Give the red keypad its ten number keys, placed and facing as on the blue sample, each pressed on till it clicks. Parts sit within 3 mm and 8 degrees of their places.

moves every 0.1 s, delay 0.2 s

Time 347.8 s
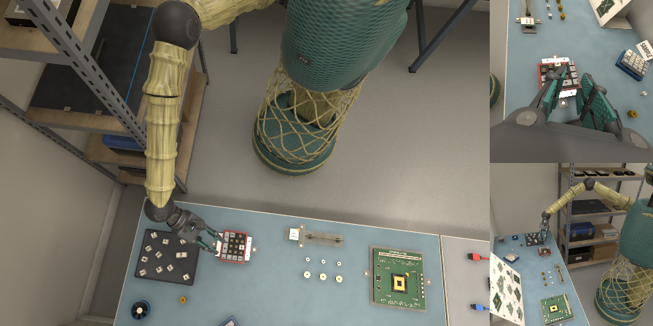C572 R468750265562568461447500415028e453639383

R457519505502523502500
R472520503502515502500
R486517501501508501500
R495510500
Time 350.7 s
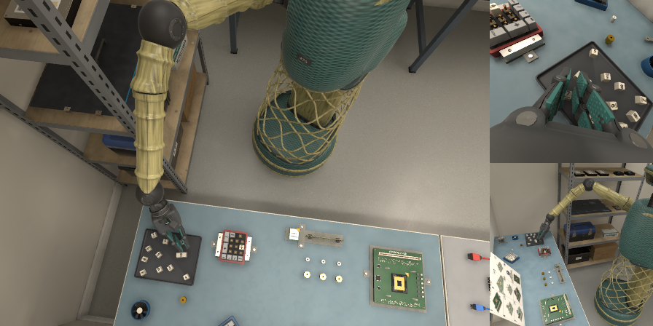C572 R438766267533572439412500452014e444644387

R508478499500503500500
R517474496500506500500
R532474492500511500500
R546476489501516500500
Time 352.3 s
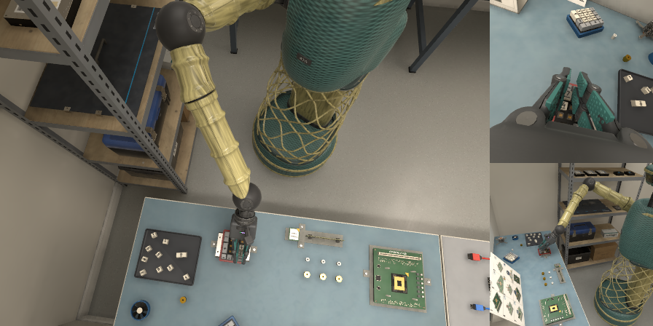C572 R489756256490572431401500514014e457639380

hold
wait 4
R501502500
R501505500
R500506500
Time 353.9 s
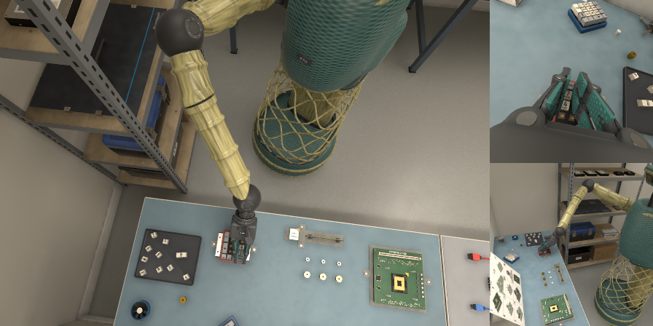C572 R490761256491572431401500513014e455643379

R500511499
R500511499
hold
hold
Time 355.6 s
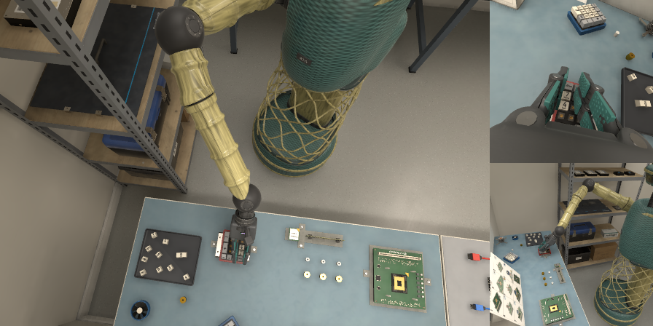C572 R489758256490572431401500514023e456641379

R442489477497533502500
R435498474497537502500
R435506475497537503500
R440513477497535504500
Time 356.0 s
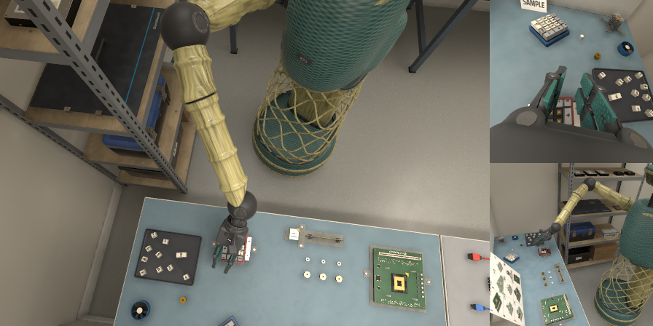C572 R472750249467570436411500546028e460639377

R449519480497531504500
R466521486498521503500
R482520493499512502500
R492511499
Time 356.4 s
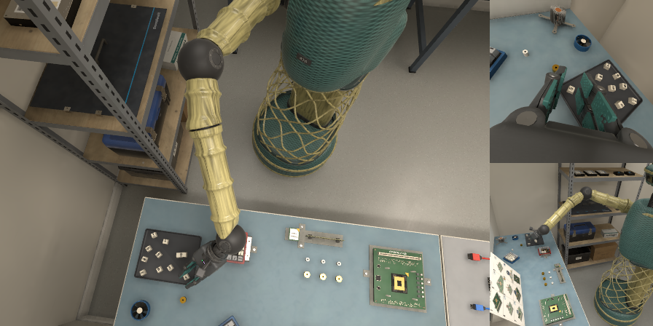C572 R447755238438566458444500583028e468658366

hold
R500500500
hold
hold
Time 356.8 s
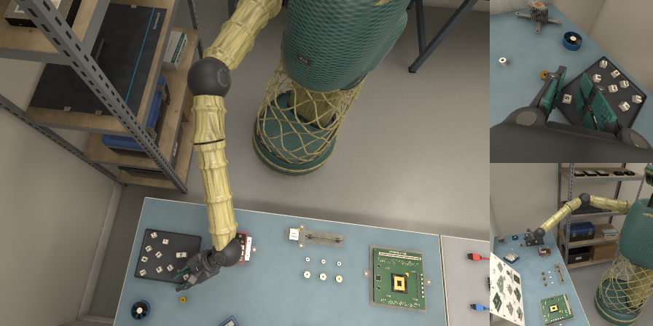C572 R442760236433565464453500588028e471666363

hold
R499507503
R498513505
R498515503e502506498
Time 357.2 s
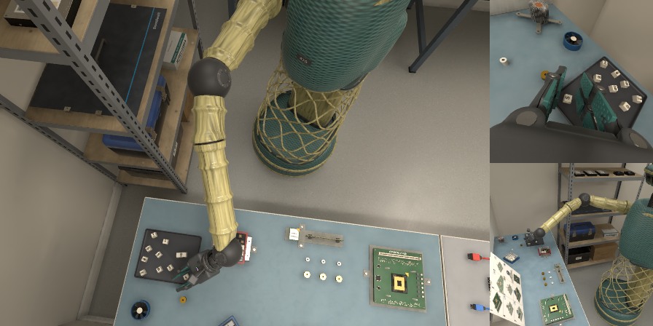C572 R442760236433565464453500588028e471667363

R499511501
R501506500
hold
hold
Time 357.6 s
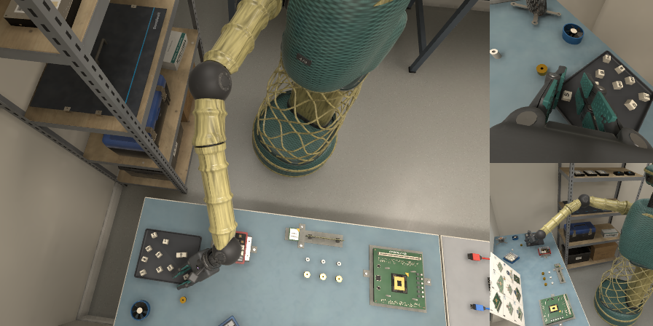C572 R441766238433565464453500588028e471669362

R500500501500501500472
hold
hold
hold
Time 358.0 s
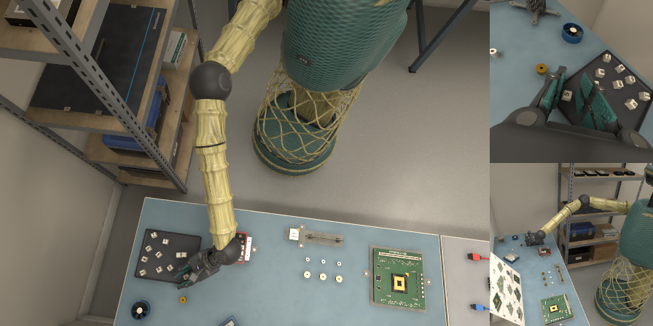C572 R441766238433565464453500589028e472669362

hold
hold
R500493500
R502486501
R509476505500503500500
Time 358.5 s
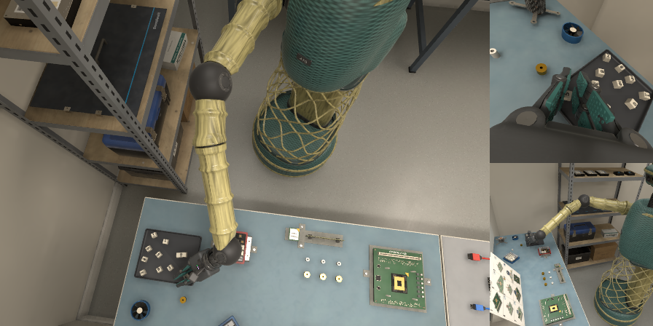C572 R441766238432565465454500589014e472670362

R520471511500508500500
R537471520500515500500
R552475528501521500500
R560483533501525501500e526491492
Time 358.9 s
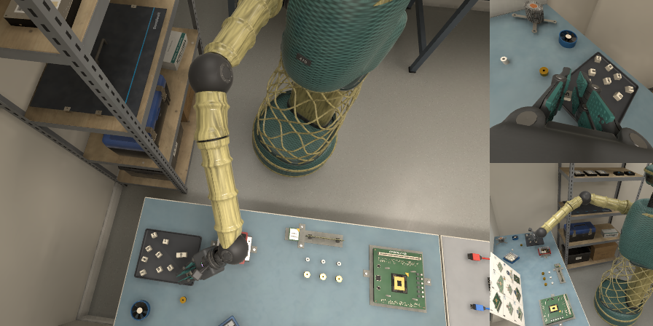C572 R447756241430565470461501592014e473662363

R561491534501526501500e521506490
R559502533501525500500e515520489
R552509529501522500500e516522489
R536515520501515500500
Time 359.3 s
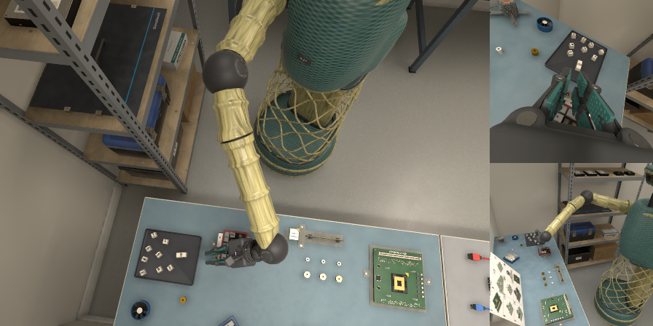C572 R469749254424564491490501599014e482657360

R520517511500509500500
R508513505
hold
hold
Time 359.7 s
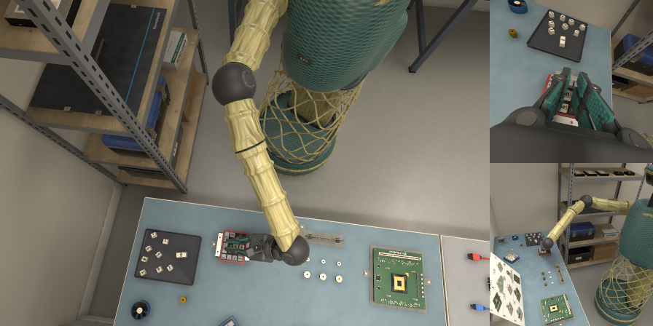C572 R484755263424565509513501599014e487664357

hold
hold
hold
hold
hold
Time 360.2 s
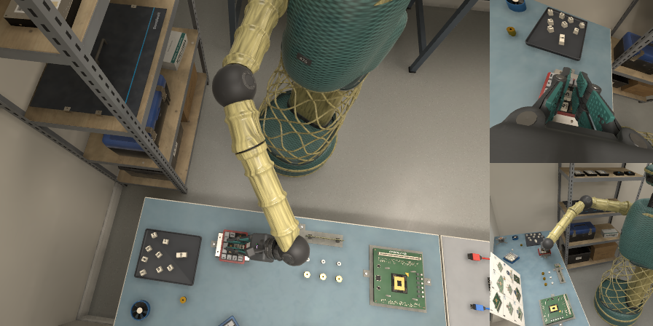C572 R485756263425565510513501599014e488665357

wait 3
R500503500
R500506500
R500507500
R500507500
R500506500
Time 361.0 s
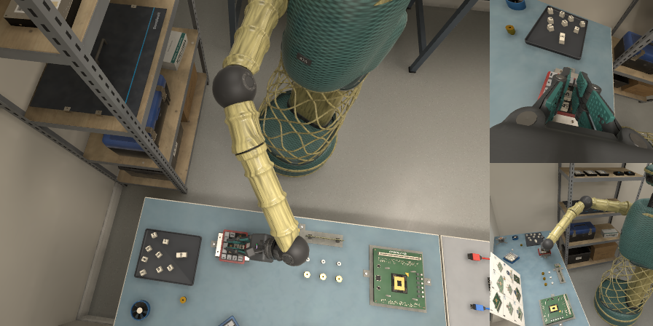C572 R485758263425565510513501599014e488666357

R500506500
R500504500
R500503500
R500505500500500500500
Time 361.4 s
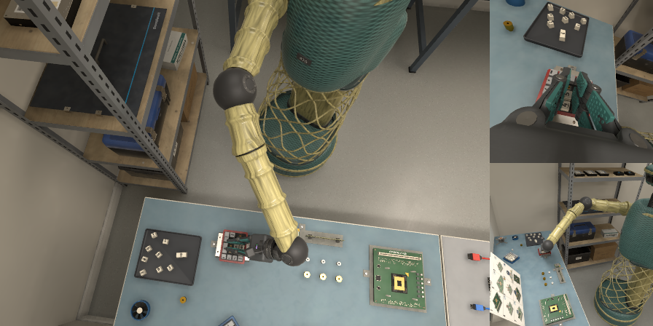C572 R485760263425565510514500599014e488668356

R500508500
R500509500
R499511500
R499512500
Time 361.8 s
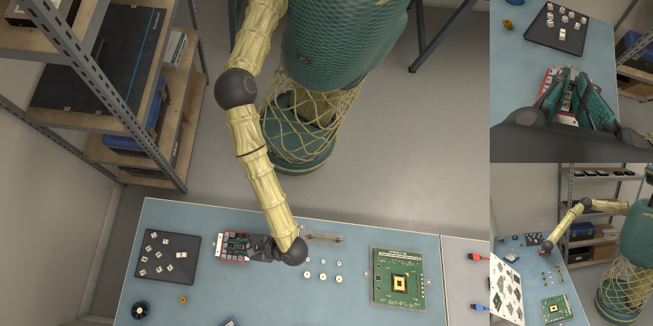C572 R485761263424564510514501599014e488669356

hold
hold
R500505500
R500500499
R500499500
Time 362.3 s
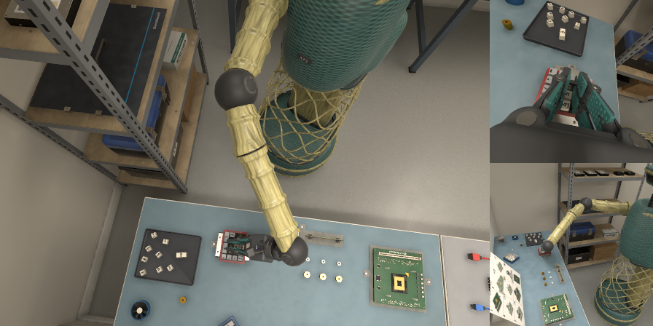C572 R485761263424564510514501599014e489670356

R500499500500500500510
R500499500500500500507
hold
hold
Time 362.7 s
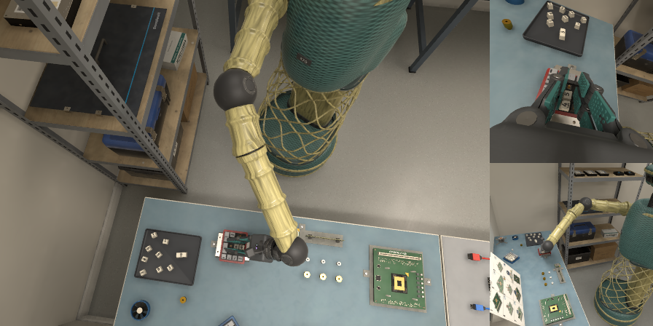C572 R485761263424565510514500599020e488669356

R501499500
R501493500
R498487499500500500507
R488481497500498500500
R477480495500495500500
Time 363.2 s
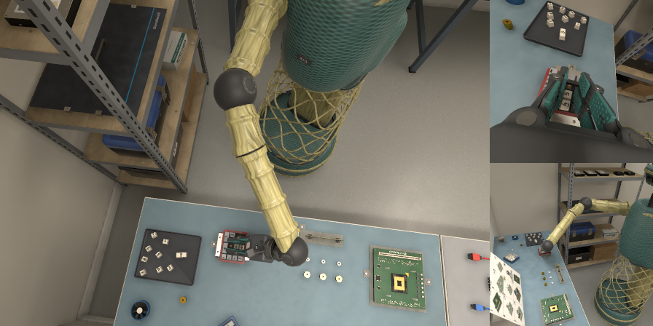C572 R485760263425565510514500599021e488668356

R461483491500491500500
R448487487500488500500
R441492485500487500500
R441496485499487500500
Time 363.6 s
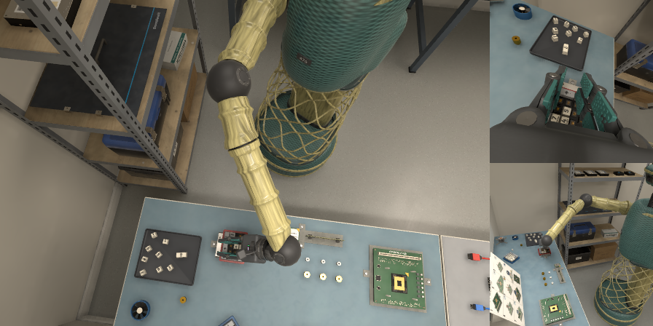C572 R475752260424565505506500600028e483662359

R442498485499487500500
R442500485500486500500
R442503485500486500500
R441505484499486500500
